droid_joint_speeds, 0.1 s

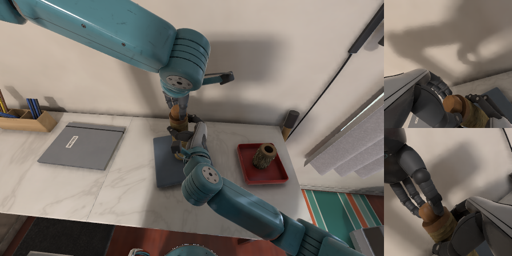R joints 30 7 -65 113 140 71 -42, 486 76 204, 61 74 -29, 77 -64 -1, 45, tips 16 15 124, 21 75 125, 5 77 125. L joints 131 13 -119 111 82 -80 126, 484 75 265, 0 -1 -100, -86 -51 0, 41, tips 15 -20 124, 21 -75 125, 5 -76 125. Torso joints 282. Base. Head 5 50. Camera 155 6 582, 64 5 -77, 8 -100 0

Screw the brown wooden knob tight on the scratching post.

[-0.01, 0.01, 0.00, 0.01, -0.01, 0.00, 0.01, 0.68, 0.000, 0.000, 0.000, 0.000, 0.000, 0.000, 0.000, 0.000, 0.000, -0.02, -0.04, 0.01, -0.05, 0.05, -0.06, 0.11, 0.66, 0.000, -0.057, 0.001, 0.000, 0.054, 0.000, 0.000, 0.056, 0.000, 0.002, 0.000, 0.000, 0.00, 0.00, 0.00]
